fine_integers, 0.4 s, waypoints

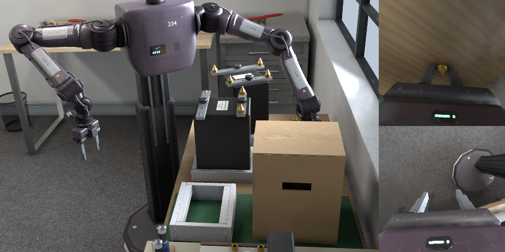R 179 -368 890, 0 0 -100, -63 77 0, 70. L 439 482 715, -1 0 -100, -2 100 0, 37. Base. Camera 1831 -561 1790, -84 31 -45, 38 92 -7
17873,-36793,89038,-10535,29548,54,7012,43855,48171,71472,390,-31344,-13,3685,0,0,0

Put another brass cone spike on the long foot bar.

17876,-36798,89036,-10535,29538,67,7012,43803,48107,72178,383,-31352,-27,0,1,-3,0
